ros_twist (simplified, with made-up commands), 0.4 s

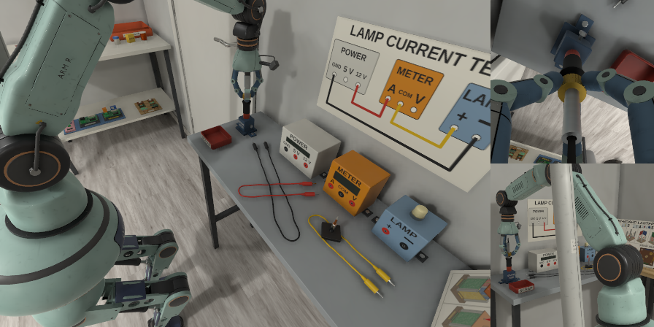R 524 157 942, 0 0 -100, -99 -10 0, 21, tips 0 -18 146, 16 9 146, -16 9 147. Base. Camera 189 -511 1317, 33 66 -68, 90 -44 1

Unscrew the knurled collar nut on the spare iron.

twist: {linear: {x: 0.000, y: 0.001, z: 0.002}, angular: {x: 0.00, y: 0.00, z: -0.61}}
gripper: {position: 0.022}
thumb: {thumb_x: 0.000, thumb_y: -0.029, thumb_z: 0.011}
index: {index_x: 0.037, index_y: 0.025, index_z: 0.017}
middle: {middle_x: -0.043, middle_y: 0.021, middle_z: 0.019}
cmd_vel: {linear: {x: 0.000, y: 0.000}, angular: {z: 0.000}}
